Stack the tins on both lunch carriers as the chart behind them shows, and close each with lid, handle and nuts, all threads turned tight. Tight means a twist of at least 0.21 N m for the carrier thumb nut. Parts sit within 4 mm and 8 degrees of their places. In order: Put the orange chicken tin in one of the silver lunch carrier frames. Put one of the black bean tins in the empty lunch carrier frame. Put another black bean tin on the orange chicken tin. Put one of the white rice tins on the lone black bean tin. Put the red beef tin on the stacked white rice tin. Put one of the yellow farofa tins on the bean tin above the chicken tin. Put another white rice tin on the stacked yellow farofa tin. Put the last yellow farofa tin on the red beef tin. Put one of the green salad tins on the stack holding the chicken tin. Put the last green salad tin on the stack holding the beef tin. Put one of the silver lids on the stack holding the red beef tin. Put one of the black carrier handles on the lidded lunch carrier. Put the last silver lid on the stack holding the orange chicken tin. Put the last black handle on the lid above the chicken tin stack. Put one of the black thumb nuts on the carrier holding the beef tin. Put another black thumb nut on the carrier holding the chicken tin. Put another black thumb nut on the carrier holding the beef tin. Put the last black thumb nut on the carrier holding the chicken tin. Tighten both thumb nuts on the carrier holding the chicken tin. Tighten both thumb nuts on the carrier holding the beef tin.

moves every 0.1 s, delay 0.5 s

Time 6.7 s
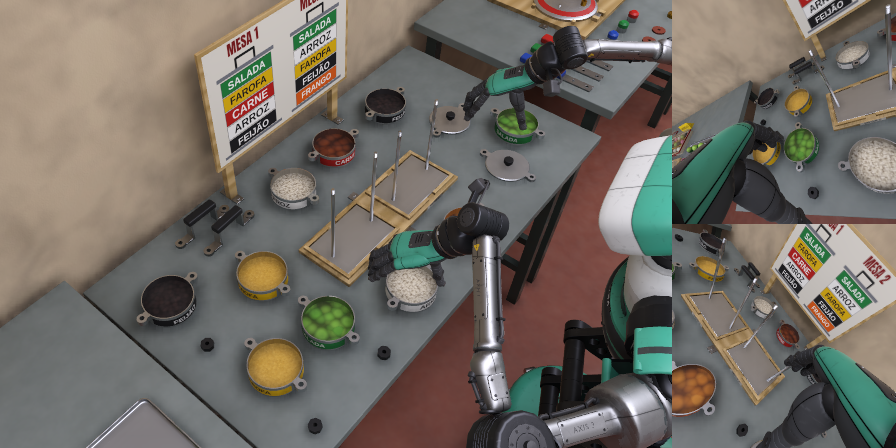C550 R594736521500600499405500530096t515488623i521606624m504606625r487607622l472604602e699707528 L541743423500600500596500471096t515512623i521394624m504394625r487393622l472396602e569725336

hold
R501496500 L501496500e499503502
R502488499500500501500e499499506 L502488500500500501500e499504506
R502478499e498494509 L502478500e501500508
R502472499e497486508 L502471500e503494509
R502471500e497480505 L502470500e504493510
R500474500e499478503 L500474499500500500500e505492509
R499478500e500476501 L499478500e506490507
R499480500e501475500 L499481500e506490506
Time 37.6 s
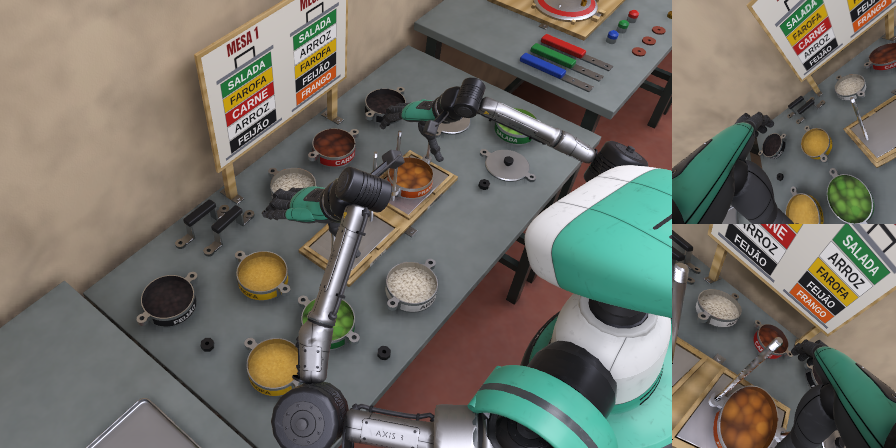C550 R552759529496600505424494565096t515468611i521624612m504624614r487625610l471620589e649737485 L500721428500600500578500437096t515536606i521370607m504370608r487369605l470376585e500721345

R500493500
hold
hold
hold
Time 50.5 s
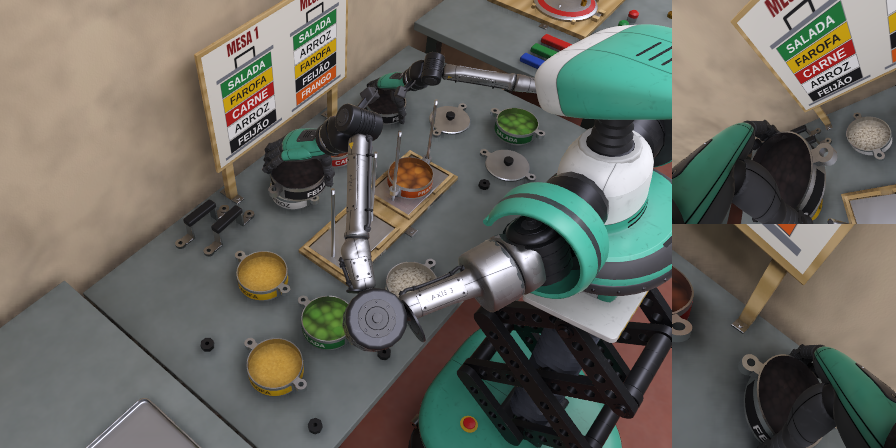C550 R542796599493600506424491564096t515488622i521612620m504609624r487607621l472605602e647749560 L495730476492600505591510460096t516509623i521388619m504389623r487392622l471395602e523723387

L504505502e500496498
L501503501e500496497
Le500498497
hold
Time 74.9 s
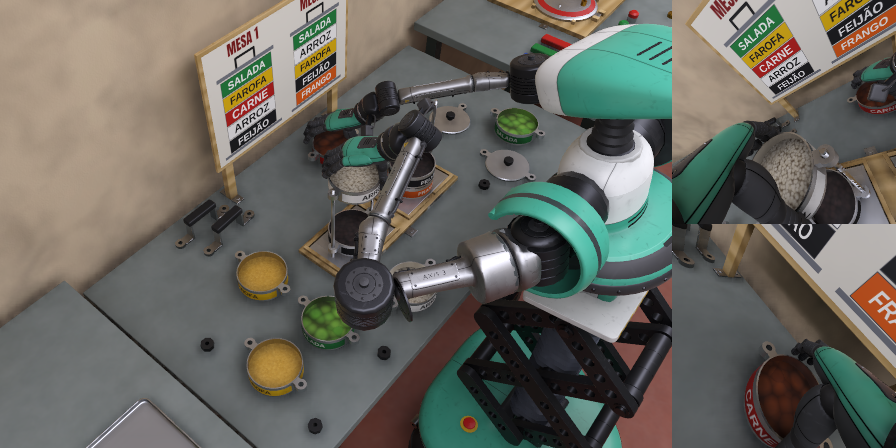C550 R508795558491600502405491529096t515469612i521624612m504625613r487625610l471621589e620735554 L519746487490599504591511460096t515512623i521389621m504390625r488394622l472398603e520719395

L501505500
L501505500
L501505500
L501505500
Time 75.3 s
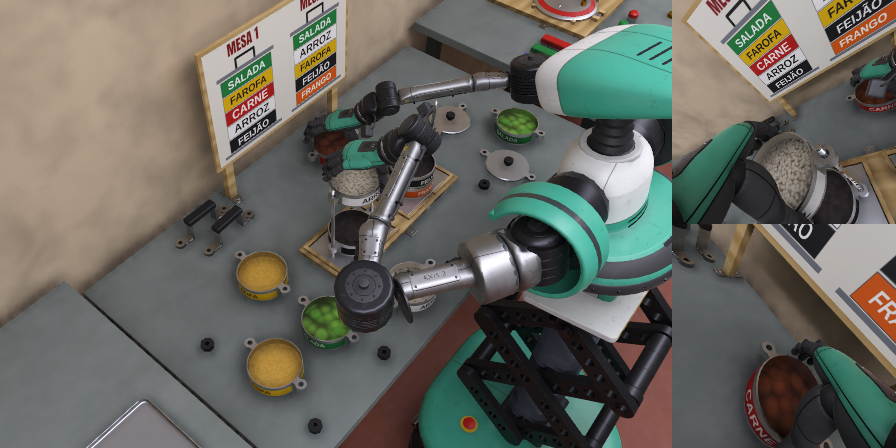C550 R508795558491600502405491529096t515469612i521624612m504625613r487625610l471621589e620735554 L519748487490599504591511460096t515512623i521389621m504390625r488394622l472398603e520720395

L501505500
L501505500
L500505500
L500505500
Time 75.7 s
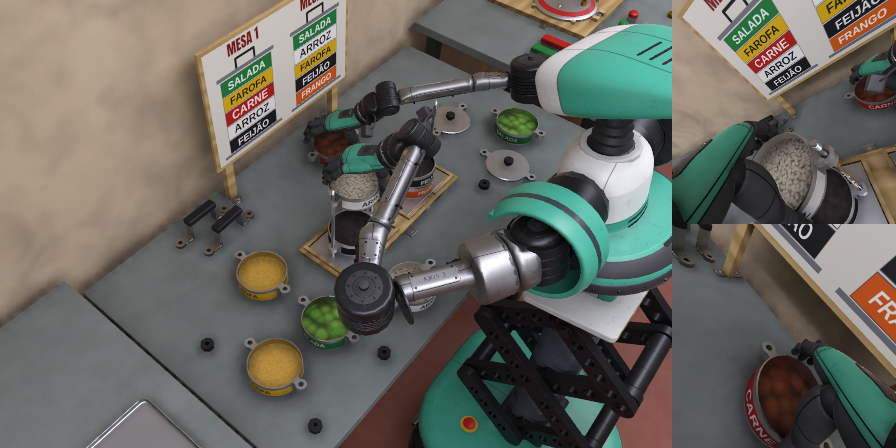C550 R508795558491600502405491529096t515469612i521624612m504625613r487625610l471621589e620735554 L519751487490599504591511460096t515512623i521389621m504390625r488394622l472398603e520720395

L500505499500499501500
L501505499
L501505500
L501505500
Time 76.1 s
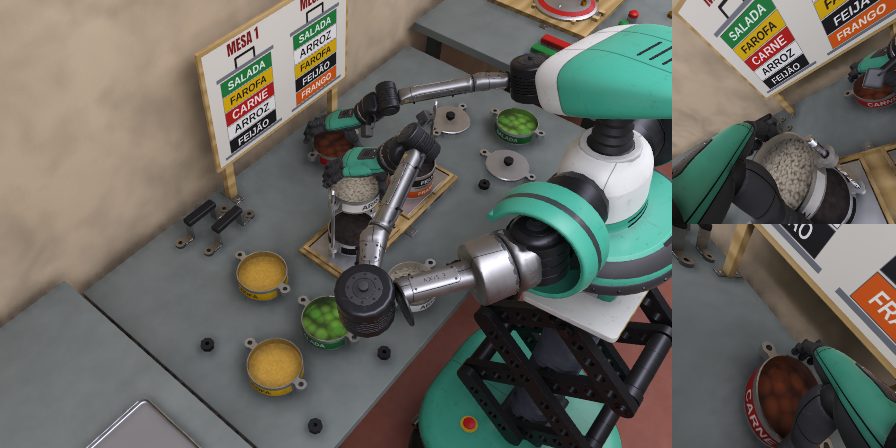C550 R508795558491600502405491529096t515469612i521624612m504625613r487625610l471621589e620735554 L519753487490599504591511460096t515512623i521389621m504390625r488394622l472398603e521721394

L500505500t496490501i500510503
L500505499
L500505499
L501505500
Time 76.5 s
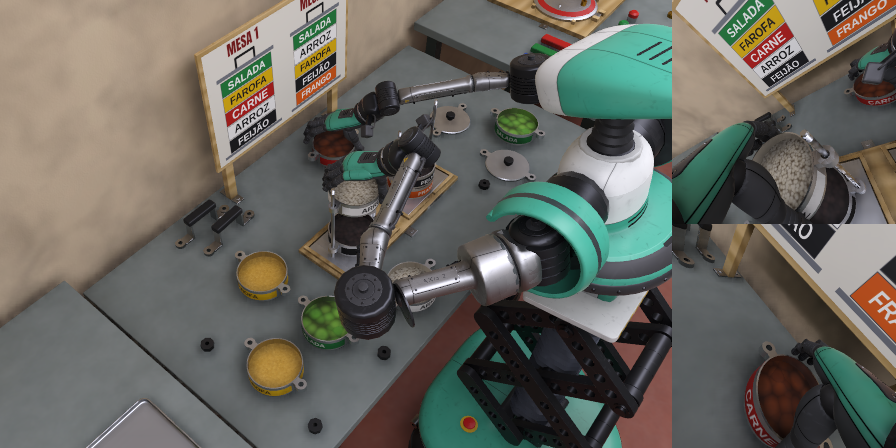C550 R508795559491600502405491529096t515469612i521624612m504625613r487625610l471621589e620735554 L519756487489599504591512461096t515512623i521389621m504390625r488394622l472398603e521722394

L501505500
L501505500
L500505500
L500504500
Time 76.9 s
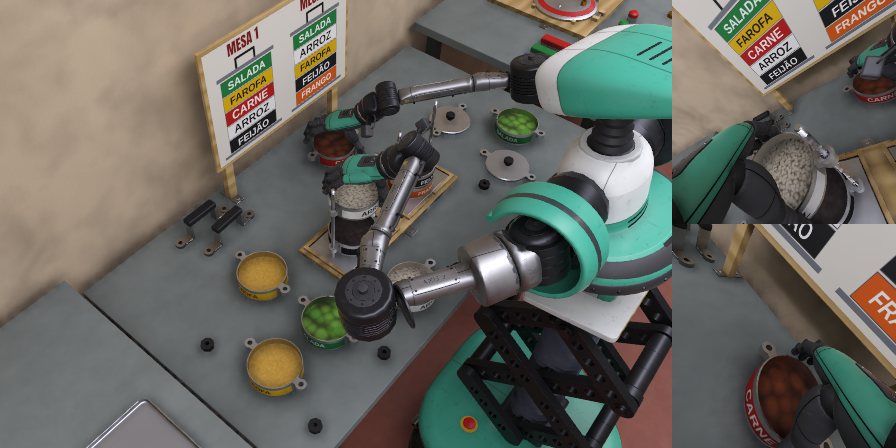C550 R508795558491600502405491529096t515469612i521624612m504625613r487625610l471621589e620735554 L519758487489599504591512461096t515510623i522390621m504390625r488394622l472398603e521723394

hold
hold
hold
L501500499
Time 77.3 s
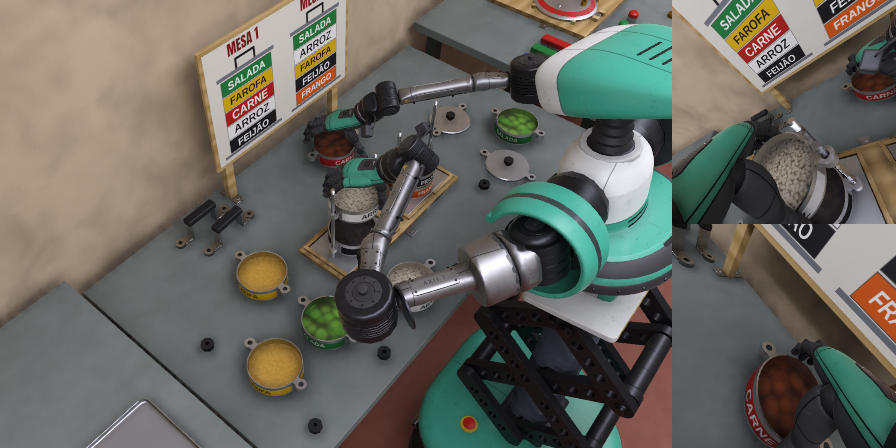C550 R508795558491600502405491529096t515469612i521624612m504625613r487625610l471621589e620735554 L519761487489599504591512461096t515510623i522390621m504390625r488394622l472398603e521724394

L501502499
L501504500
L500505500
L500505500
L500505500
L501505500e500499500
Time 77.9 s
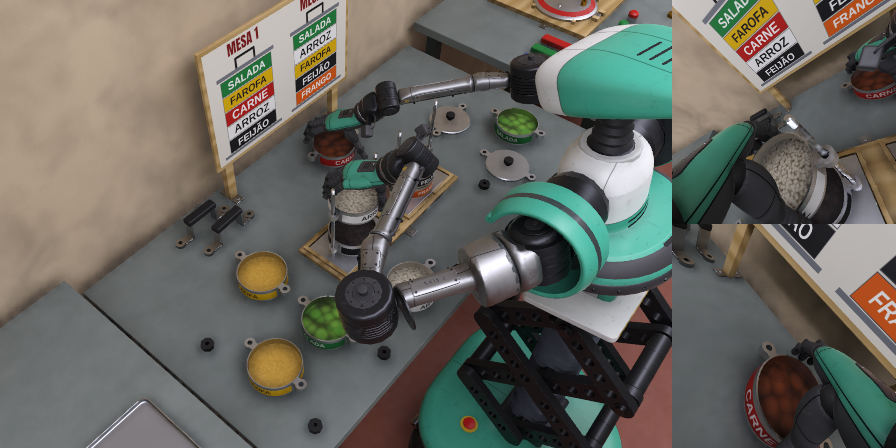C550 R508795558491600502405491529096t515469612i521624612m504625613r487625610l471621589e620735554 L519762487489599504591512461096t515510623i522390621m504390625r488394622l472398603e521725393

L501505500t497492501m500511501e500499500
L500505499e500499499
L500506499
L500505500
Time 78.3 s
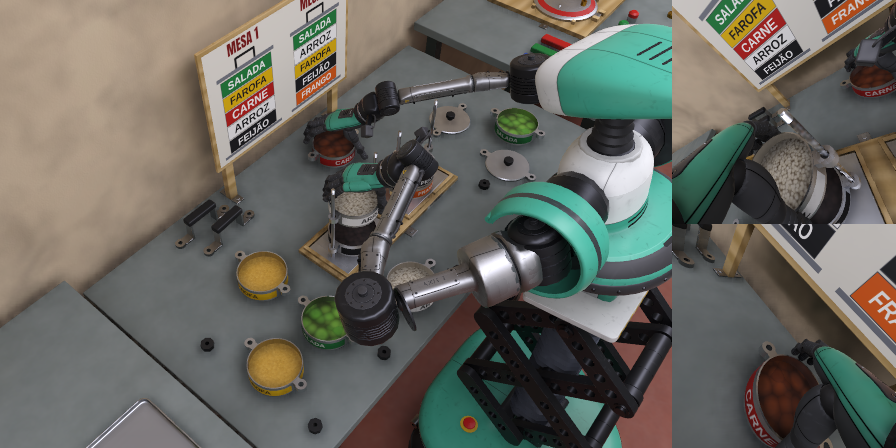C550 R508795558491600502405491529096t515469612i521624612m504625613r487625610l471621589e620735554 L519764487489599504591512461096t515510623i522390621m504390625r488394622l472398603e522726393

L501505500
L501505500
L501505500
L501505500
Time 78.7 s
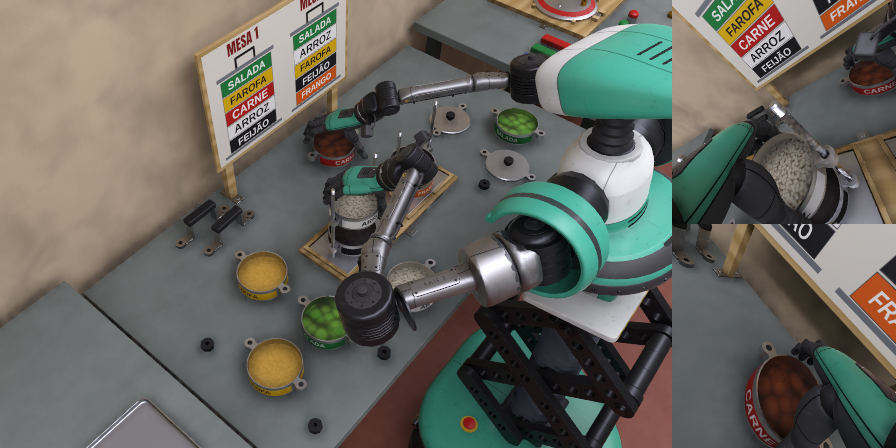C550 R508795558491600502405491529096t515469612i521624612m504625613r487625610l471621589e620735554 L519766487489599504591512461096t515510623i522390621m504390625r488394622l472398603e522726393

L500505499
L500505499
L500505499
L501505500
